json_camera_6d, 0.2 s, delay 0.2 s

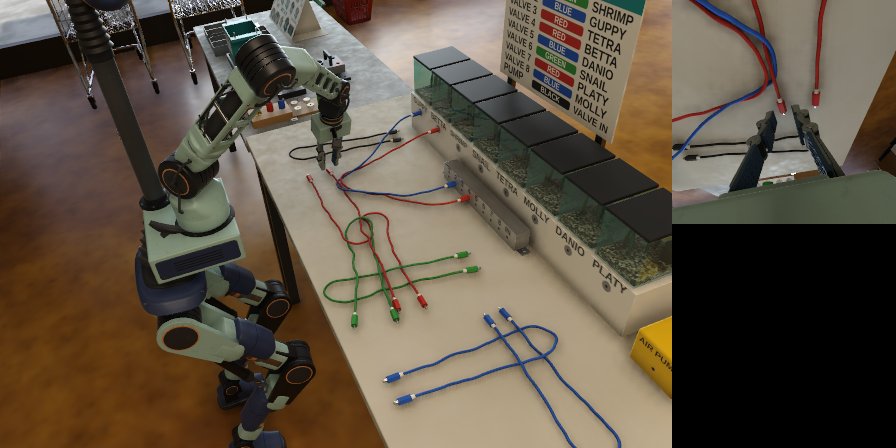R -22 -186 1617, -5 54 84, -90 34 -28, 30. Base. Camera 929, -10 -77 -63
{"arm": {"position": [-0.022, -0.186, 1.617], "rotation": [0.439, 0.768, -0.466, -0.897, 0.345, -0.276], "gripper": 0.030}, "base": [0.000, 0.000, 0.000]}

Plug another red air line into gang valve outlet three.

{"arm": {"position": [-0.021, -0.185, 1.619], "rotation": [0.440, 0.767, -0.466, -0.897, 0.346, -0.276], "gripper": 0.030}, "base": [0.000, 0.000, 0.000]}
